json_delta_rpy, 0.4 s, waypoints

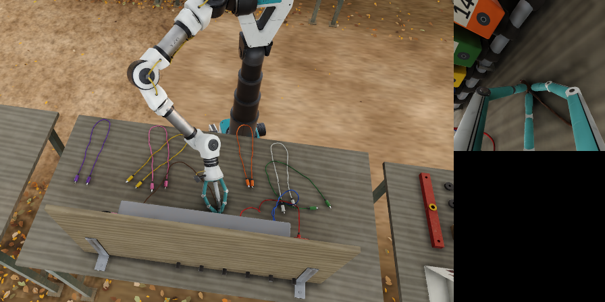R 630 -301 13, 71 1 -70, -70 -1 -71, 11, tips 0 -13 200, 11 5 199, -10 5 199. Base. Camera 1186 -473 1426, -50 16 -85, 23 97 5

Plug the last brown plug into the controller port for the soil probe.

{"arm": {"position": {"x": 0.2, "y": -0.2, "z": -1.5}, "rotation": {"roll": 0.0, "pitch": 0.1, "yaw": 0.0}, "grip": 0.12, "thumb": {"thumb_x": 0.0, "thumb_y": -15.1, "thumb_z": -1.0}, "index": {"index_x": -23.2, "index_y": -11.0, "index_z": -9.7}, "middle": {"middle_x": 20.8, "middle_y": -11.1, "middle_z": -9.7}}, "base": {"forward": 0.0, "left": -0.2, "turn_left": 0.0}}
